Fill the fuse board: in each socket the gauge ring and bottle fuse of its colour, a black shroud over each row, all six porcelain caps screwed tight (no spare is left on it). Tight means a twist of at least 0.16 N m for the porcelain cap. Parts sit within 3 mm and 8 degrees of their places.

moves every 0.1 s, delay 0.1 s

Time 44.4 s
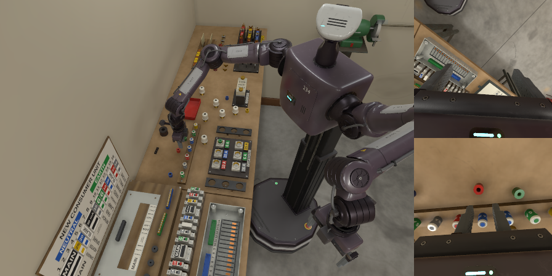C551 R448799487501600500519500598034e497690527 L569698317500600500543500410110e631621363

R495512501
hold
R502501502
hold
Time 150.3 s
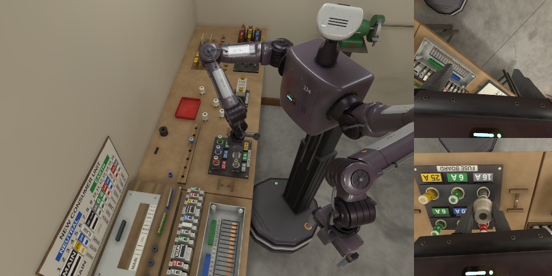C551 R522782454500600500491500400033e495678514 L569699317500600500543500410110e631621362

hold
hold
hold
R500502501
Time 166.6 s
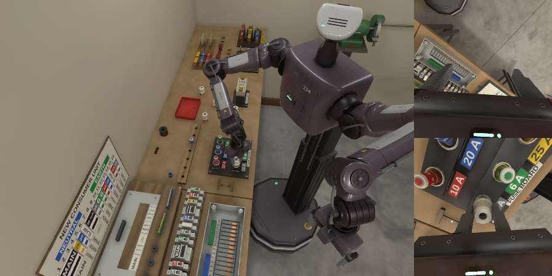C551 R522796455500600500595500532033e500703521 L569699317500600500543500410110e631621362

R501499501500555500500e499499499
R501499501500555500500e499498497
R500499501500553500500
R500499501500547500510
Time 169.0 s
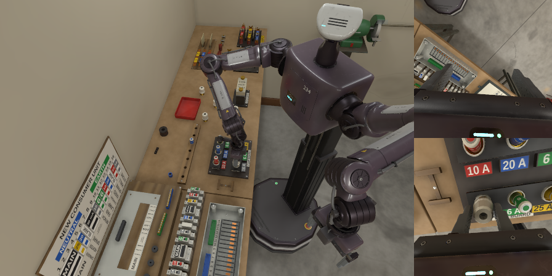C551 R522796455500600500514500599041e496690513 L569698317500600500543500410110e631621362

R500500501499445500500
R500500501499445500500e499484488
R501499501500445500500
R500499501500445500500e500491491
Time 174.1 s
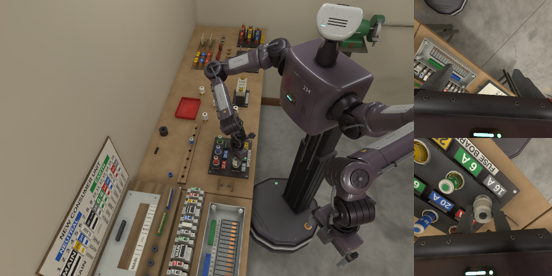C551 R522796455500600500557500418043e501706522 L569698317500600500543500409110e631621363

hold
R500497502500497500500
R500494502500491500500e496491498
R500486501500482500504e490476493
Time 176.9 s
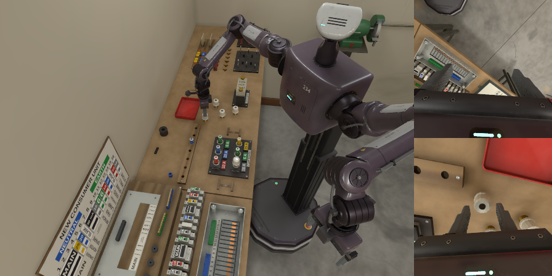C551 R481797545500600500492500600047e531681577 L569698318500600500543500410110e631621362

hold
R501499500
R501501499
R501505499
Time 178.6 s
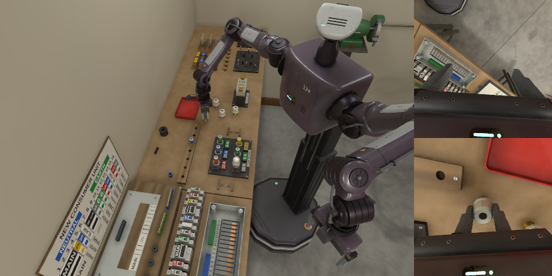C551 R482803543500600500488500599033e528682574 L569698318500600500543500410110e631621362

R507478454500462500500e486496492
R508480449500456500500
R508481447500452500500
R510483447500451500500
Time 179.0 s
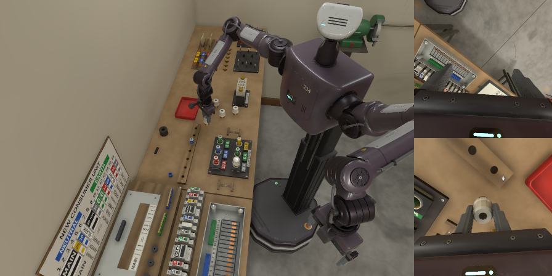C551 R485793522500600500431500573033e521681570 L569698317500600500543500410110e631621362

R509483448500450500500
R509484450500450500500e471496471
R509484449500450500500e470494466
R508483448500451500500e470492461
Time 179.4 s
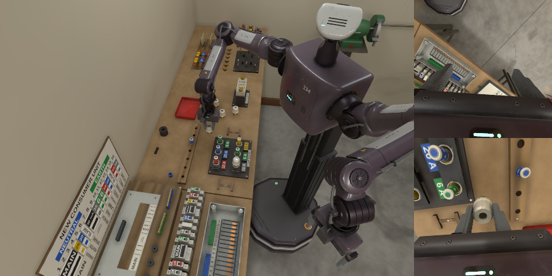C551 R489787502500600500401500514033e513680562 L569698317500600500543500410110e631621362

R508484448500451500500
R509486448500452500500
R509488447500454500500
R508494451500460500500
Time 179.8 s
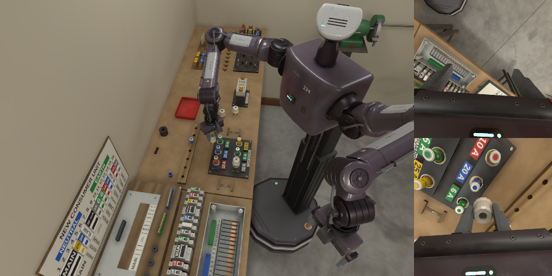C551 R493780478500600500418500442033e501677544 L569698317500600500543500410110e631621363

R507502458499467500500
R506507472499477500500
R503508488500487500500
R501506499500494500500
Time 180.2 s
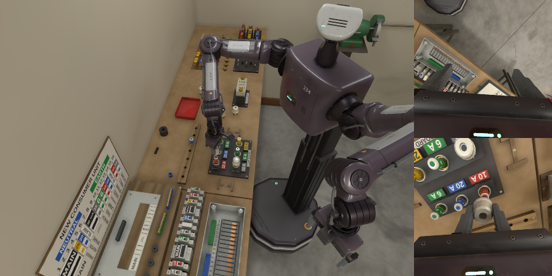C551 R496780460500600500457500410033e496677526 L569699317500600500543500410110e631621363

hold
hold
hold
hold
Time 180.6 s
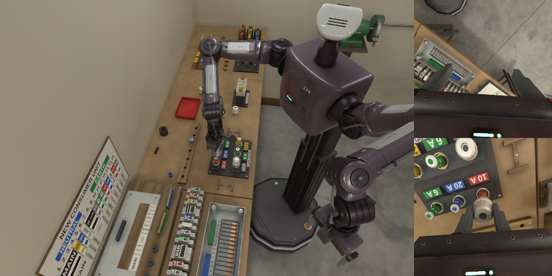C551 R496782459500600500462500408033e496677525 L569698317500600500543500409110e631621363

R500502501
R500505501
R500511502
R500515502
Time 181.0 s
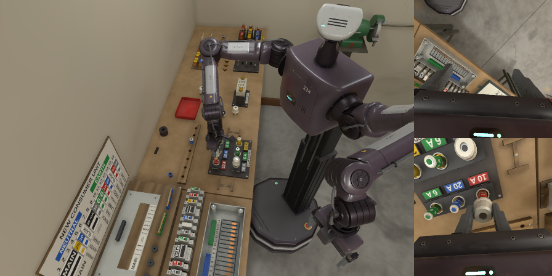C551 R496783459500600500462500408033e495678524 L569699317500600500543500410110e631621363

R500516502
R500515502
R501510501
R501505501
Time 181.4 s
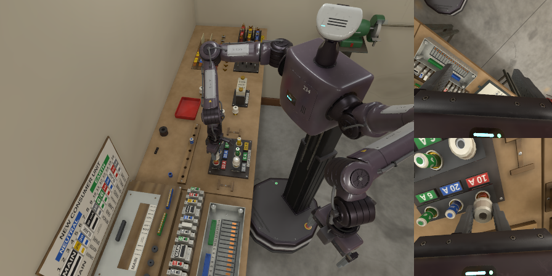C551 R496790459500600500462500408033e495682523 L569698317500600500543500410110e631621363

R501502501
hold
hold
hold
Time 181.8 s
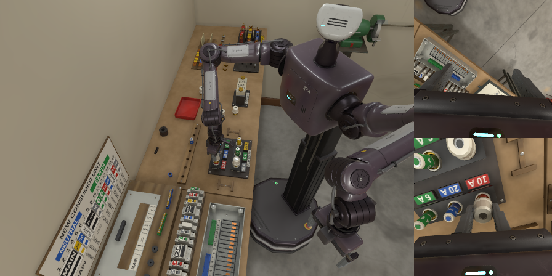C551 R496792459500600500462500408033e495683522 L569698317500600500543500410110e631621363

R500503502
R500506502
R501508502
R501507502500502500500
R500504502500516500500
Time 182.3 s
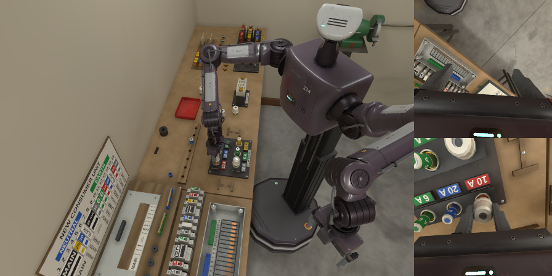C551 R496795460500600500461500408033e495684522 L569698317500600500543500410110e631621363

R500501501499531500500
R500501501499544500500e501507502
R500501501500552500500
R500501501500555500500
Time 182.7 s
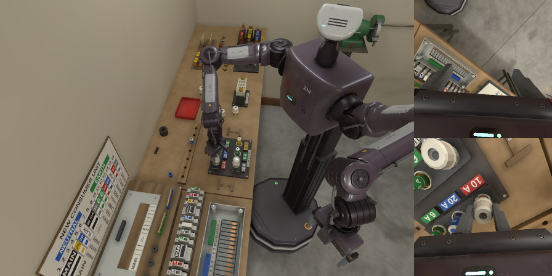C551 R496795460500600500427500431033e496686523 L570698317500600500543500410110e631621363

R500501502499555500500
R500500502499556500500
R500500502500556500500
R500500501500555500500
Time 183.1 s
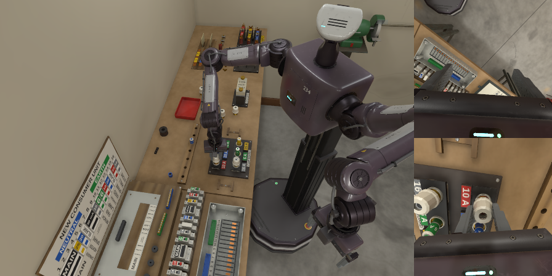C551 R496795460500600500400500507033e497692525 L569699317500600500543500410110e631621363

R500500502500555500500
R500500502500555500500
R500500502500555500500
R500500502500556500500e503508501
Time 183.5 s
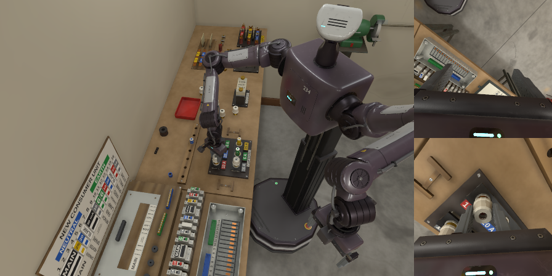C551 R496795460500600500447500585033e499698528 L569698317500600500543500410110e631621363

R500500502500555500500
R500500502500555500500
R500500502500555500500
R500500502500555500500
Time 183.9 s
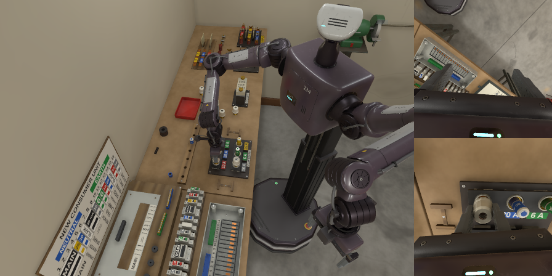C551 R496795460500600500528500596033e501702529 L569699317500600500543500410110e631621363

R500500502500555500500e500501498
R500500502500555500500e499499497
R500500502500555500500e500501498
R500500502500555500500e499499498
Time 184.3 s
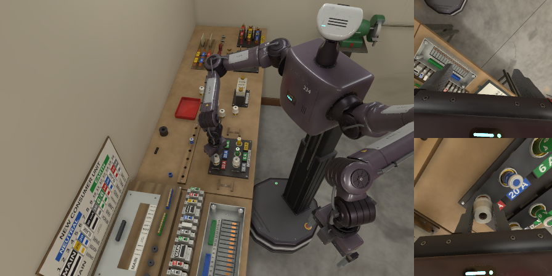C551 R496795460500600500585500553033e501703529 L569698317500600500543500410110e631621363

R500500502500555500500
R500500502500555500500e499499497
R500500502500556500500e498497497
R500500502500556500500
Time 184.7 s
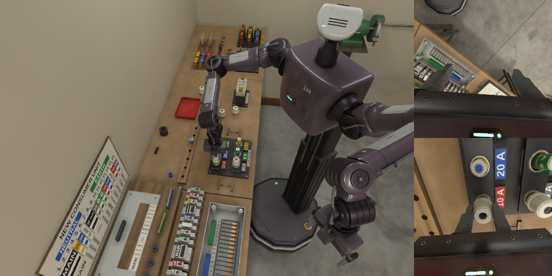C551 R496795460500600500596500472033e501703529 L569698317500600500543500410110e631621362

R500500502500554500500e499500498
R500500502500547500500
R500500502500538500510
R500500502500522500508
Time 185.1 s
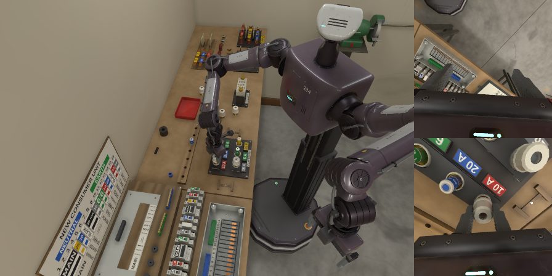C551 R496795460500600500542500409033e501704530 L569699317500600500543500410110e631621363

R500500502500508500500
hold
hold
hold
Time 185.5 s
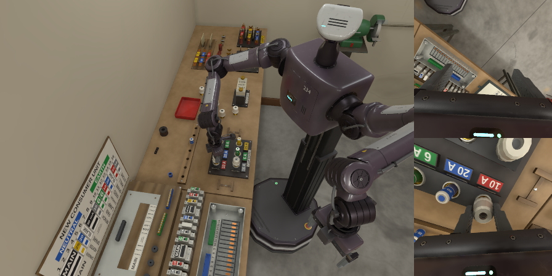C551 R496796460500600500529500404043e502704530 L569698317500600500543500410110e631621363

R501499500499496500500
R502499500499479500500e497494497
R501499501500460500500
R500499501500450501500
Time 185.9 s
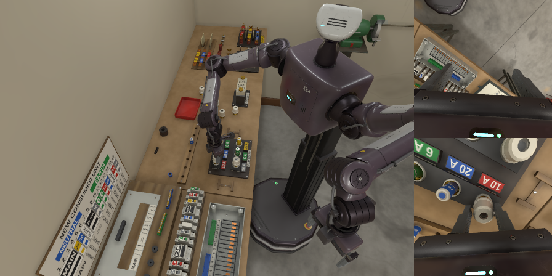C551 R496796460500600500549500413041e501702529 L569698317500600500543500409110e631621363

R501500501500446500500
R501500502500445500500e495488494
R500499501500445500500
R501499501500445500500
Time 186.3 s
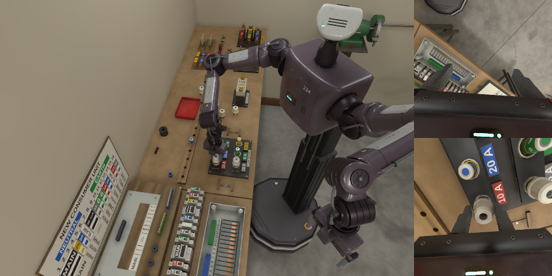C551 R496796460500600500594500466041e499699528 L569698317500600500543500410110e631621363

R501500501500445500500
R501499501500445500500
R501499501500445501500e496489494
R501499502500445501500
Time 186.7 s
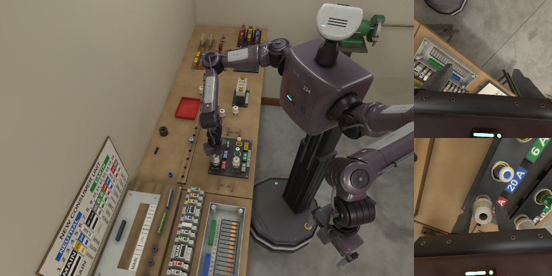C551 R496796460500600500588500547041e498695527 L569699317500600500543500410110e631621362

R501499502500445500500
R500499501500446500500e496487492
R500500501500445500500
R501499501500445500500
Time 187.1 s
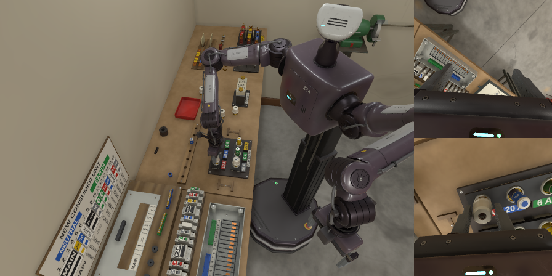C551 R496796460500600500524500597041e496690524 L569699317500600500543500410110e631621362

R501499502500445500500
R501499501500445500500
R501499501500445500500e497486489
R501499501500445500500
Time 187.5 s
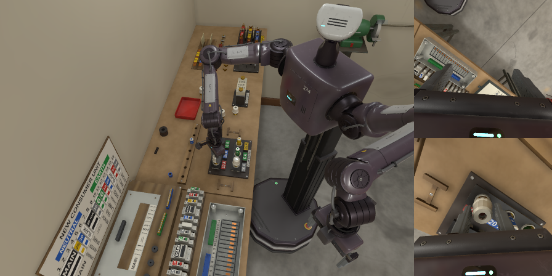C551 R496795460500600500444499583041e495685522 L569698317500600500543500410110e631621363

R500499501500446500500e499493494
R500500501500448500500
R500500502500453500500e500500499
R500499502500472500500
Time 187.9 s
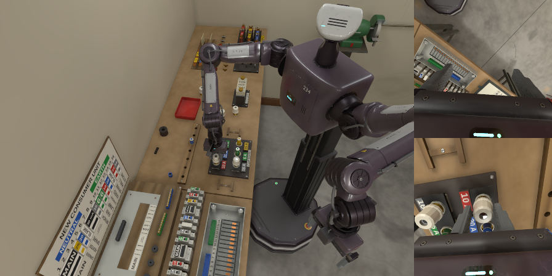C551 R496795459500600500401500516041e495680518 L569698317500600500543500410110e631621363

R501500502500491500500
hold
R501499501500500500460
hold
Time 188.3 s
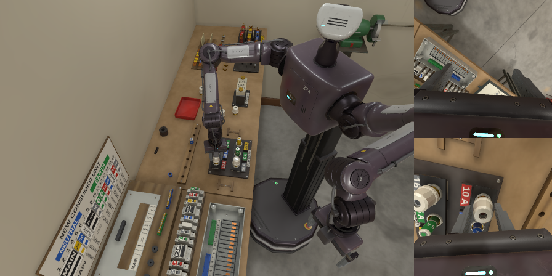C551 R496795460500600500400500490041e495681519 L569698317500600500543500409110e631621362

hold
hold
hold
hold
hold
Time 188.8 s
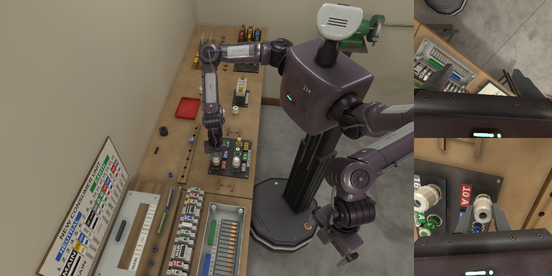C551 R496795460500600500400500490033e495681519 L569698317500600500543500410110e631621362

hold
R500500502499520500500
R500500502499542500500
R500500502499551500500
R500500502499553500500
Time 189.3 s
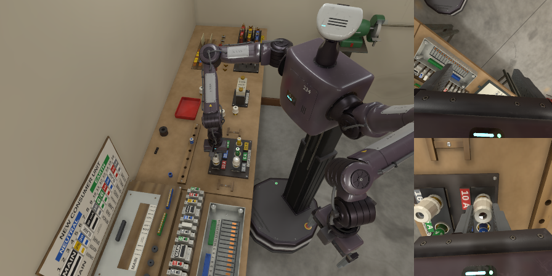C551 R496795460500600500402500521033e495683521 L569699317500600500543500410110e631621362

R500500502500555500500
R500500501500555500500e502511504
R500500502499555500500
R500500502500555500500
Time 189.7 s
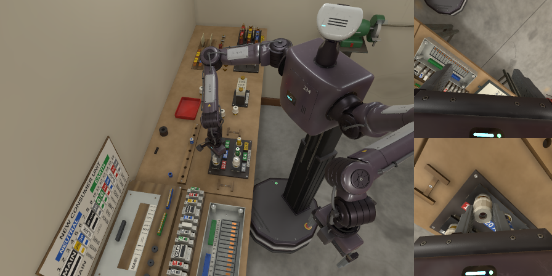C551 R496795460500600500449500586033e496689524 L569698317500600500543500410110e631621362

R500500502500555500500
R500500502500555500500e503510504
R500500502500555500500
R500500502500555500500
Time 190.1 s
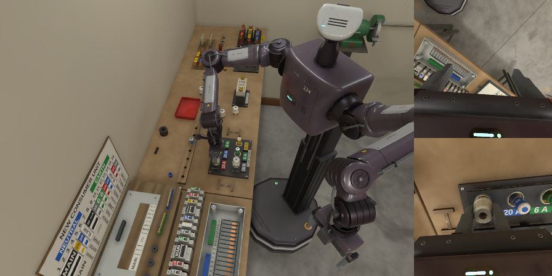C551 R496795460500600500530500596033e498694526 L569698317500600500543500410110e631621363

R500500502500555500500e503510502
R500500502500555500500
R500500502500555500500
R500500502500555500500e503508501
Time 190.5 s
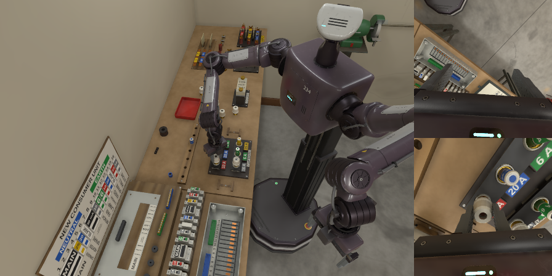C551 R496796460500600500591500542033e499698528 L569699317500600500543500410110e631621362

R500500502500555500500
R500500502500555500500
R500500502500555500500e502506500
R500500502500555500500e499499498
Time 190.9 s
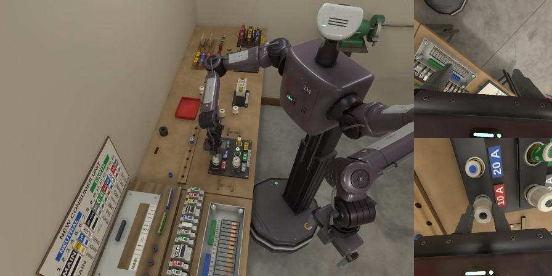C551 R496796460500600500592500461033e501702529 L569699317500600500543500410110e631621362

R500500502500553500500
R500500502500547500510
R500500502500529501508
hold
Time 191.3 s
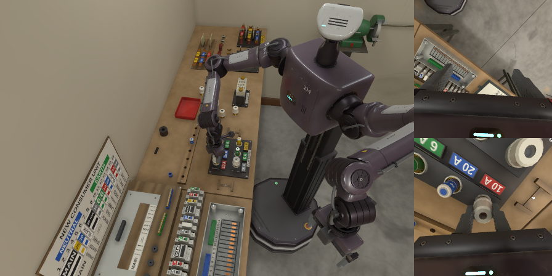C551 R496796460500600500538500407033e502704530 L569699317500600500543500410110e631621362

R500500502500501500500
hold
hold
R502499500500496500500
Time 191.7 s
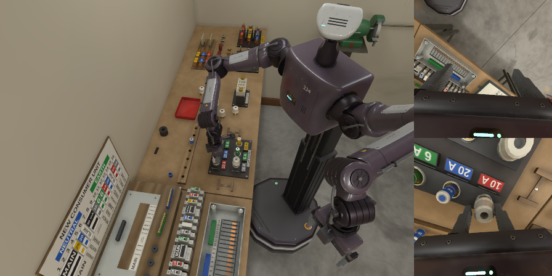C551 R496796460500600500529500404041e502704530 L569698317500600500543500409110e631621362

R501499500500479500500e496494496
R501499501500460500500
R501499501500450500500
R501499501500447500500
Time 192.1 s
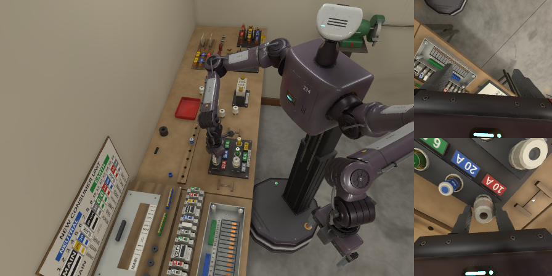C551 R496796460500600500557500418041e501702529 L569699317500600500543500410110e631621363

R500499501499445500500e495488495
R501500502500445500500
R501499501500445501500
R501499501500445500500
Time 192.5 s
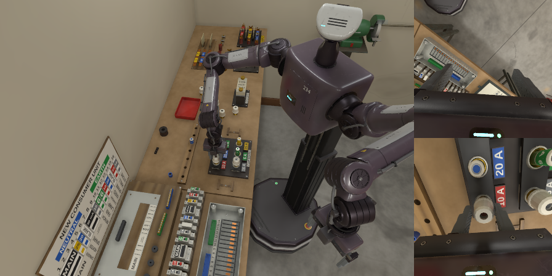C551 R496796460500600500599500486041e499698528 L569698317500600500543500410110e631621363

R500499501500445500500
R501500501500445500500e496489495
R501500501499445500500
R500499502500445500500
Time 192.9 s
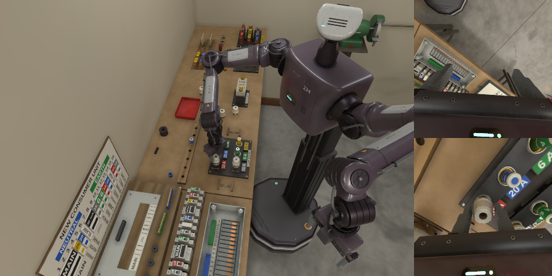C551 R496796460500600500576500565041e498694526 L569698317500600500543500410110e631621363

R500499502500446500500e496488492
R501499501500446500500
R501500501500445501500
R501500501499445500500
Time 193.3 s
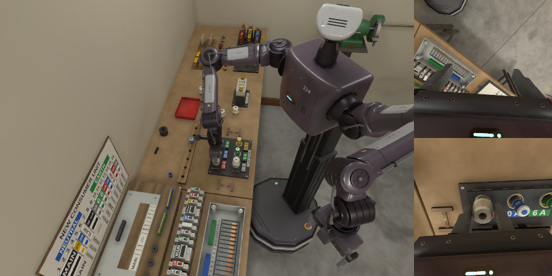C551 R496796460500600500503500600041e496689524 L569699317500600500543500410110e631621363

R501499501500445500500e497486491
R500499501500445500500
R500499501500445500500
R501500502500446500500
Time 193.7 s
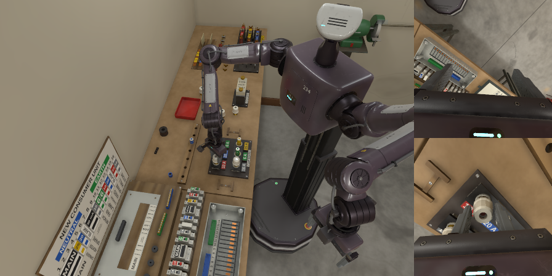C551 R496796460500600500421500561041e495682520 L569698317500600500543500410110e631621362

R501499501500448500500e499495495
R500499501499453500500e500500499
R500499502500472500500
R500500502500491500500
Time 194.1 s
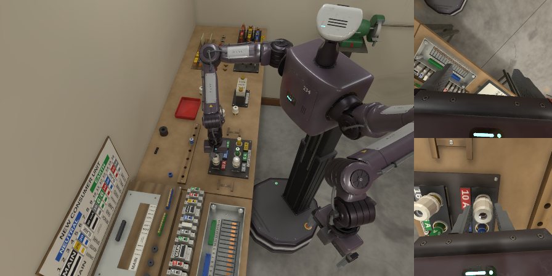C551 R496795460500600500400500494041e495680519 L569698317500600500543500410110e631621362

hold
R501499501500500500460
R501499501
hold
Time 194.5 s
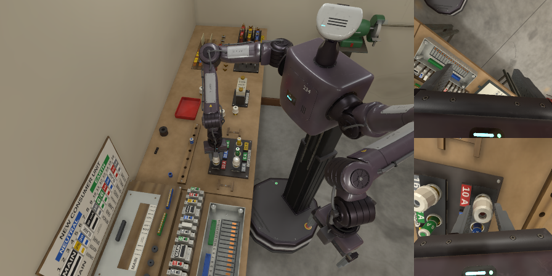C551 R496796460500600500400500490041e495681519 L569698317500600500543500409110e631621362

hold
hold
hold
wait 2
R500500502499521500500
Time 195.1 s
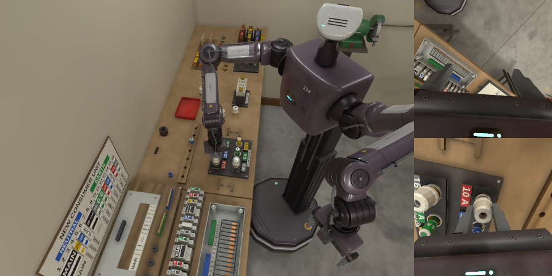C551 R496796460500600500400500490033e495681519 L569698317500600500543500410110e631621362

R500500502499542500500
R500500502500551500500
R500500502500553500500
R500500502500554500500
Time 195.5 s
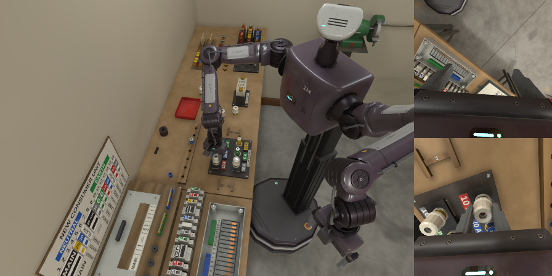C551 R496796460500600500413500549033e495685521 L569699317500600500543500410110e631621362

R500500501500555500500
R500500502500555500500
R500500502500555500500e502509502
R500500502500555500500
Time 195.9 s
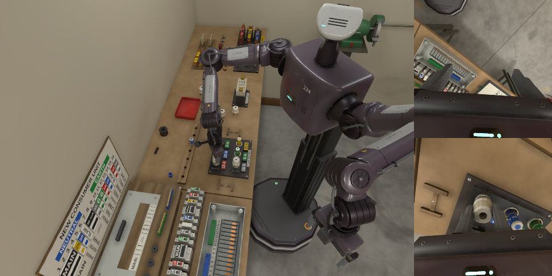C551 R496796460500600500478500598033e497691525 L569698317500600500543500410110e631621362

R500500502500555500500
R500500502500555500500
R500500502500555500500
R500500502500555500500
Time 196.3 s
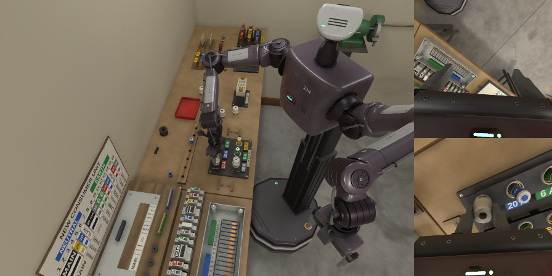C551 R496796460500600500558500582033e498695527 L569698317500600500543500410110e631621362

R500500502500555500500e503509502
R500500502500555500500
R500500502500555500500
R500500502500555500500e503508500
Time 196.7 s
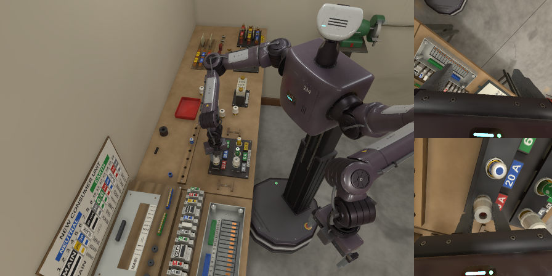C551 R496796460500600500599500512033e500700528 L569699317500600500543500410110e631621363

R500500502500555500500
R500500502500555500500e502506500
R500500502500555500500e499500499
R500500502500553500500
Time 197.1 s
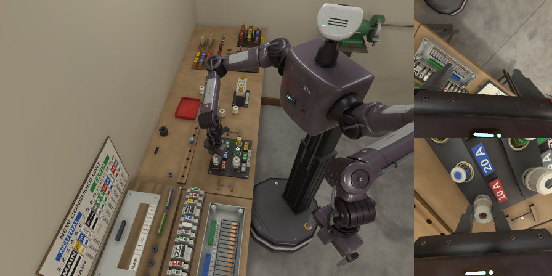C551 R496796460500600500576500434033e501703529 L569699317500600500543500410110e631621362

R500500502500547500510
R500499502500528500508
R500499502500510500500
hold
